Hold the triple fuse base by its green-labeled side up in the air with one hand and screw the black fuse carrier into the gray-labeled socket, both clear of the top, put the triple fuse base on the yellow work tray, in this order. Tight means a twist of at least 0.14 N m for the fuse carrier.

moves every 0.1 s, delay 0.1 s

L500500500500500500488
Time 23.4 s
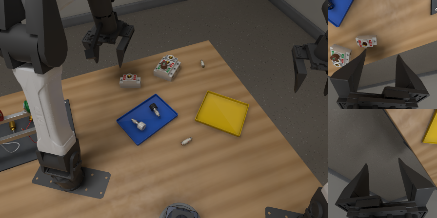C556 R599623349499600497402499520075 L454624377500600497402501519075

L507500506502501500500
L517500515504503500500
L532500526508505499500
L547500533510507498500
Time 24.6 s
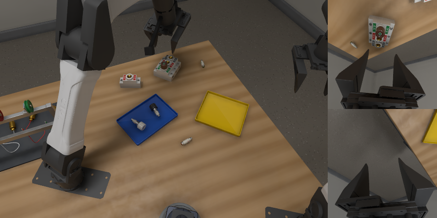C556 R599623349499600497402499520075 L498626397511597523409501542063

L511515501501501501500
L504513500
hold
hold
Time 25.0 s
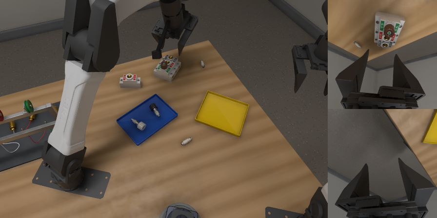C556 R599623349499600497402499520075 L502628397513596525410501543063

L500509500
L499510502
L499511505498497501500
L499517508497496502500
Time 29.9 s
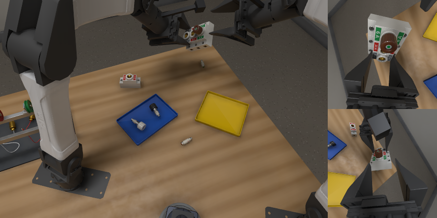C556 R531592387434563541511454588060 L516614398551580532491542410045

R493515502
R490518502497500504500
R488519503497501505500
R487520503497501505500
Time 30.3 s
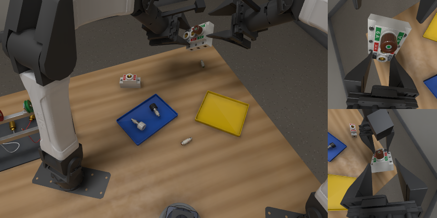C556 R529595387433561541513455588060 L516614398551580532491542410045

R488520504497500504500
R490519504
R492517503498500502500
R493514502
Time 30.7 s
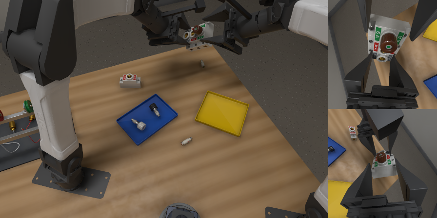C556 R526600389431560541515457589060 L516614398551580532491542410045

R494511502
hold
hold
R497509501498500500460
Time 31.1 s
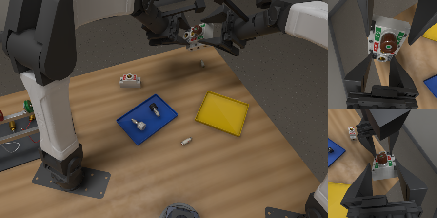C556 R525601389430559541516457589060 L516614398551580532492542410045

R497509501498500500460
R498508501498500500460
R498509500498499500490
R498509500498499500490
R497509500498499500490
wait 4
R496500500500499502500 L505479503504500493517
R495492501502498503500 L504485502502500495500
R495491501503498503500 L504486501
R495491501
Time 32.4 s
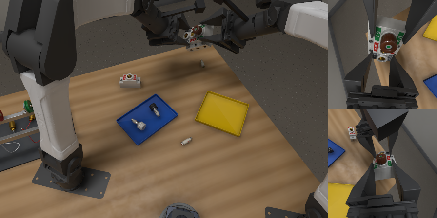C556 R525601389430559541516457589045 L516615398550580532491542409045

hold
hold
hold
hold
R494487501504498503500 L488491498500500499500
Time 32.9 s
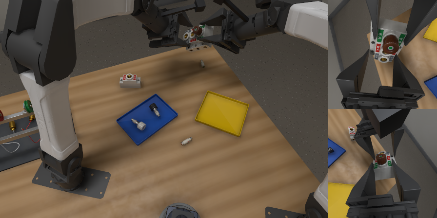C556 R525601389430559541516457589045 L516614398552579533491543410062

R494485500505497503500 L474493493499502501500
R497485499504496504500 L458497482496507506500
R499487496503493505500 L452503470494514509500
R501492487499488507500 L458513459491521513500
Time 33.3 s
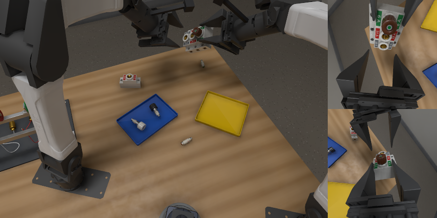C556 R525602388430560539515459590045 L506614395549583528485540409062

R506497480495485509500 L469521453489526515500
R511497475491483513500 L478523446487530515500
R513493472490483517500 L483523446486532514500
R515486473490485522500 L482526442483533513500
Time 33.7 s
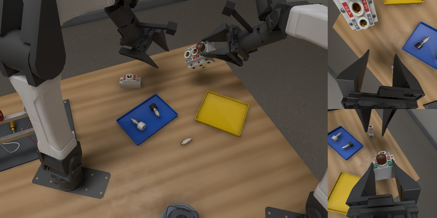C556 R528609379421559517502475597045 L495621377537593500449520416062

R516478476490489526500 L481528442482533512500
R516473484492493526500 L483527452485527509500
R515470491494497525500 L488528464489520506500
R512472499498500520500 L493525477493512503500
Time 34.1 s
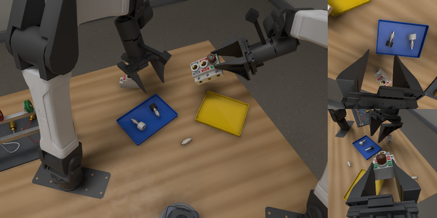C556 R534608369409541497493493599045 L489630358519594471420498439062

R509475502500502516500 L496521487
R505478504501502512500 L498514494498503501500
hold
hold
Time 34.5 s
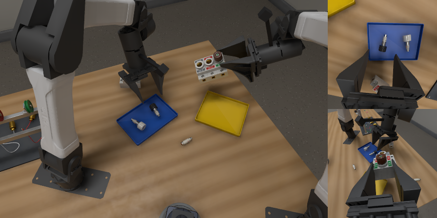C556 R537605368405532496494495600045 L488635354516593466417495445062

hold
L500508497499502501480
L500512496
L499517495
L499520494500502501500
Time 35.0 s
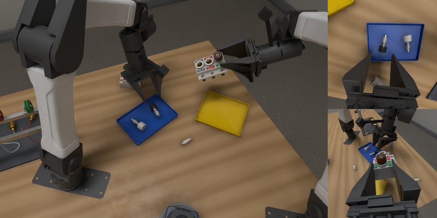C556 R537605368405532496494495600045 L488637353516593466416494446041

L499521494500503501500
L500521494
L500520495
L499517496
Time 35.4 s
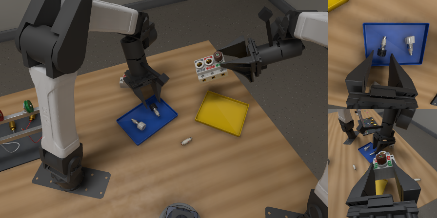C556 R537605368405532496494495600045 L489642352515593466416494447042

L499513497
L499510497
hold
hold
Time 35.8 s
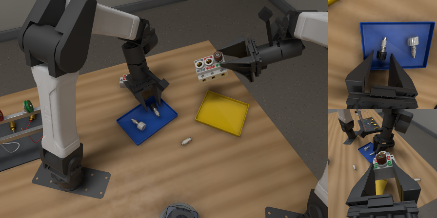C556 R537605368405532496494495600045 L489646351515593466415495447042

hold
L500505497499501501460
L500505497499501501460
L499505498499500501463
hold
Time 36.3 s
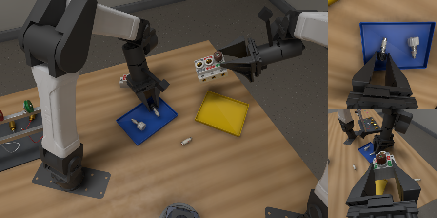C556 R537605368405532496494495600045 L489646351515593466415495447022

hold
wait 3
L500488500500500501500
L501469503501500500500
L501447504502500499500
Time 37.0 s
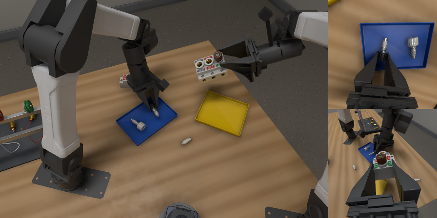C556 R537605368405532496494495600045 L488645351515592465415493447021

L504435505505502497500
L510442506513507489500
L515457509521512482500
L520470511526516477500
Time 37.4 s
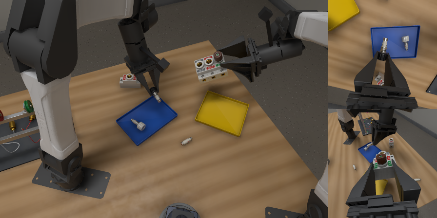C556 R537605368405532496494495600045 L490626353520594473413504451021

L522477513528518477500
L521481513529519478500
L521481514530519479500
L521480514531519480500
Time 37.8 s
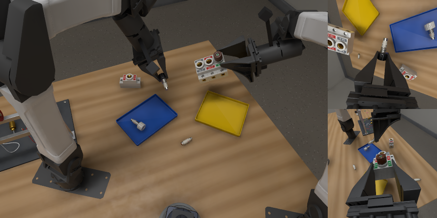C556 R537605369405532496494495600045 L498619360543590500412542479021

L521479513532519481500
L521478511533519482500
L521478510534519483500
L520479508534518484500
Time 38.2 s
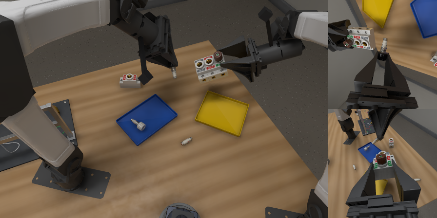C556 R537605369405532496494495600045 L505612365564574522423561520021

L519480506535518484500
L517480503536517485500
L516480501537517486500
L514480498537516488500
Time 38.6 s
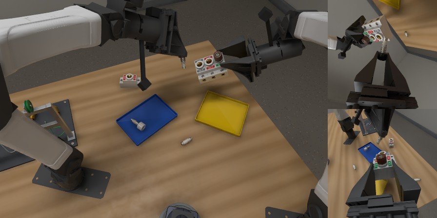C556 R537605369405532496494495600045 L512605369581547534443555561021

L513481495537515488500
L511484491538514488500
L510488488538513489500
L509497488532510491500
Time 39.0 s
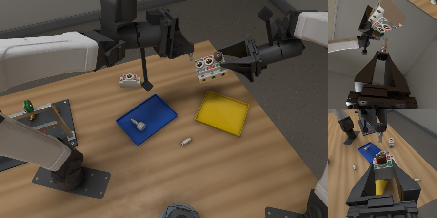C556 R537605369405532496494495600045 L516600368592518534462526589021

L508506490524508494500
L506511492515505497500
L505513495508503499500
hold
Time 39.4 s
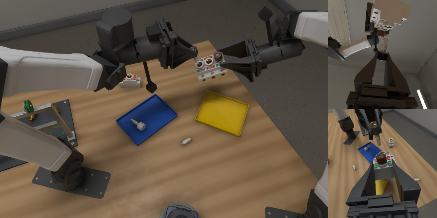C556 R537605369405532496494495600045 L518601366595503531469502595021

hold
L501504498501501500500
hold
hold
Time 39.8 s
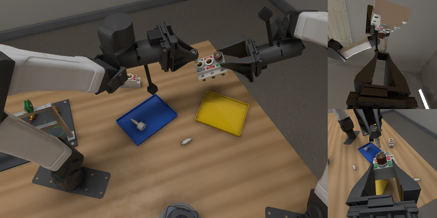C556 R537605369405532496494495600045 L519603366595502530470501595021

L502504501499501498500
L502506504498501497500
L503508504497501496500
L502508504497501497500
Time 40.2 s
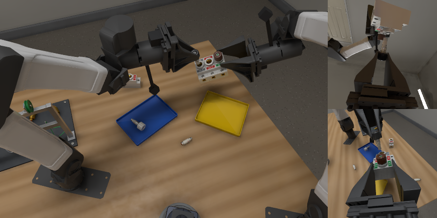C556 R537605369405532496494495600045 L520603367596501530470504595021

L502507502498501498500
L502506501
hold
hold
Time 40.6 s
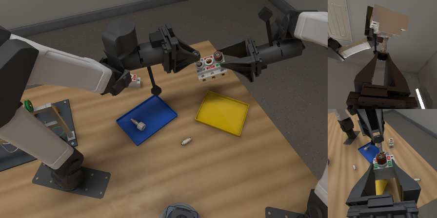C556 R537605369405532496494495600045 L520605368596499529471506595021

hold
L500504500500501499500
L502506500500501498500
L503510500
L504512500
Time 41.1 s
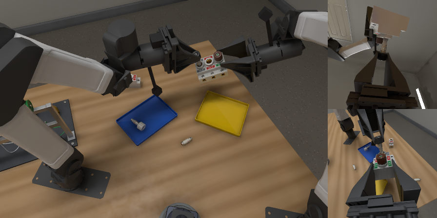C556 R537605369405532496494495600045 L521606368596498529471506596021

L504513500
L505513500
L505511499
L504510499
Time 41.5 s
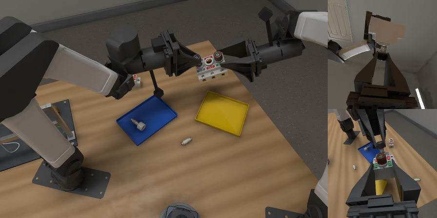C556 R537605369405532496494495600045 L522610368596498529472506596021

L503508499
L502507499
hold
L501505498
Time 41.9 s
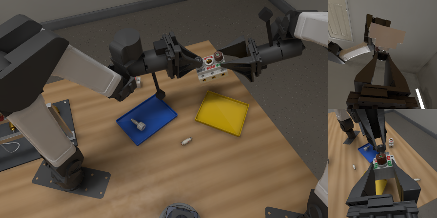C556 R537605369405532496494495600045 L523611369596497528472505596021

hold
hold
L501505498499500500524
hold
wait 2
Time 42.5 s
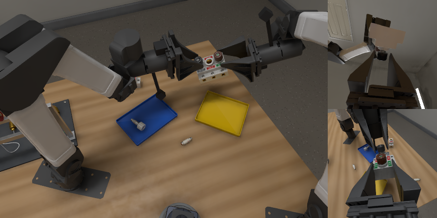C556 R537605369405532496494495600045 L523612369596497528472505596045

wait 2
L502496501494493502500
L503488504488486504500
R500484504 L502482504480477508500
L500479503475470511500
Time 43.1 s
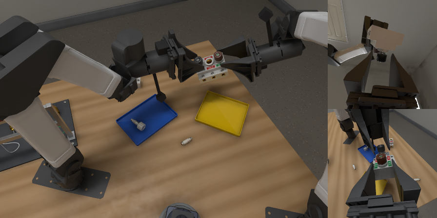C556 R537605369405532496494495600045 L524612369593503536464512593045

L498485501470465514500
L496493499467464515500
L495498498464464513500
L495499497463465510500
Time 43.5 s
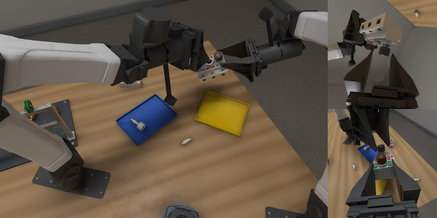C556 R537605369405532496494495600045 L523609370569537562428532562045

L497499498462466506500
L497500499460466503500
L499502498460467499500
L499504500460467496500
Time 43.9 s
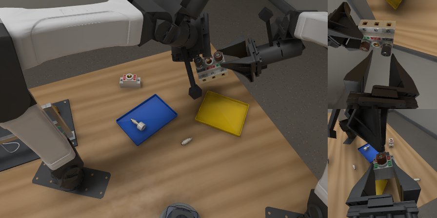C556 R537605369405532496494495600045 L521609369537573558409541507045

L499504501465470494500
L500504501472475493500
L501503501481483494500
L502502502487489496500
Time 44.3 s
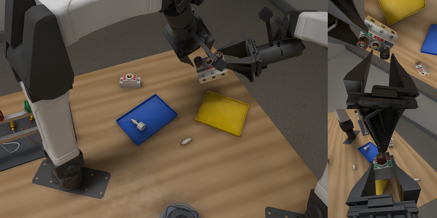C556 R537605369405532496494495600045 L521610368525591533419538455045

hold
L502501502
hold
hold
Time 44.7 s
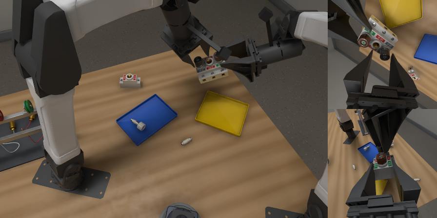C556 R537605369405532496494495600045 L521610368526593526425536445045

L501501501498499499460
L501501501498499499460
L501501501499499500461
hold
hold
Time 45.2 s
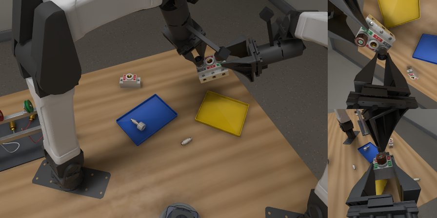C556 R538605369405532496494495600045 L520610368525594524425535444021

hold
L502500502503506499500
L499501500508519500500
L498502498514535502500
L499504496518549504500
L499504497521557505500
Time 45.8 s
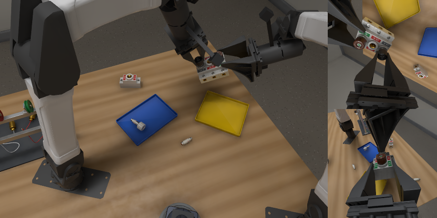C556 R538605369405532496494494600045 L520611368530592526415538464021

L500502499523560506500
L500502499523561506500
L499502499523561507500
L498502499522561507500
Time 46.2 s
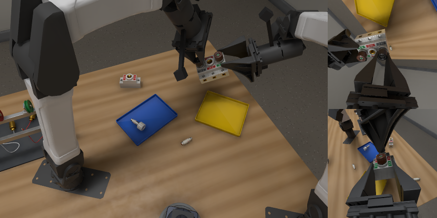C556 R538605369405532496494495600045 L521611367543587524415530542021

L498502499521561507500
L498503499521561507500
L498503500521561507500
L498504500521560507500
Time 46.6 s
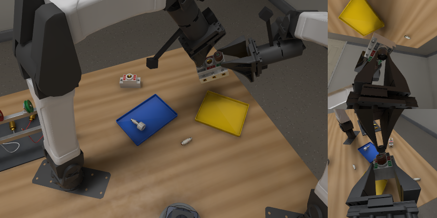C556 R537605369405532496494496600045 L520611367550586512471503596021

L498504500522561508500
L498504501522561508500
L498504502521560508500
L498504502519552507500
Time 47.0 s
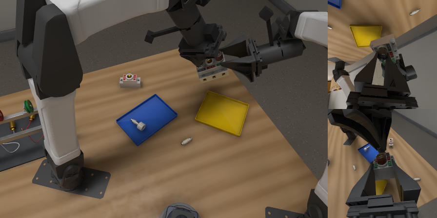C556 R537605369405531496495496600045 L520611367547588499547476585021

L499505501514538506500
L499505501508523505500
hold
hold
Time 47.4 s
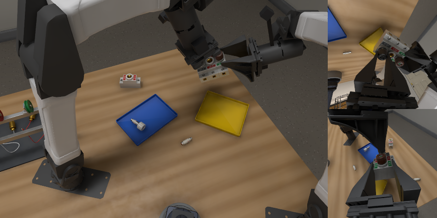C556 R538604369405531496495496600045 L520611367540591493584467544021

hold
L499505501500501503521
hold
hold
